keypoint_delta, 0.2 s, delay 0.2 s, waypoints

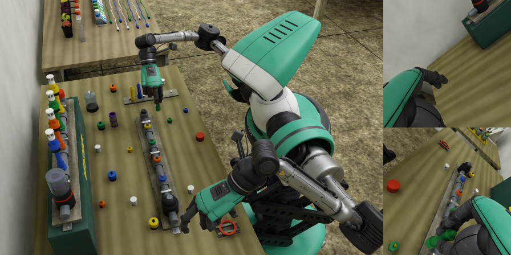R -137 859 1128, 0 100 -2, 24 -2 -97, 4, tips 15 35 124, 25 53 126, 6 55 125, -10 43 56, -22 42 51. L 39 728 494, 0 100 0, 96 0 27, 96, tips 15 12 123, 24 -105 124, 6 -106 125, -10 -40 66, -21 -39 59. Base. Camera 1001, 0 67 75, 100 1 0

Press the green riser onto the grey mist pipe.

R490494405498501494501501504t503518494i496489495m499493497r500500500l500500500 L500501500t500500500i499500500m500500500r500500500l500500500 B500500500
